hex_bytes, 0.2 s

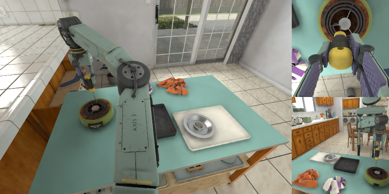R -290 367 570, 0 100 2, -100 0 -6, 31. Base. Head -22 40. Camera 642, 0 64 77, 100 0 0

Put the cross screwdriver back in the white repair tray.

83057A80E7CF798A8BFFF800800800800800
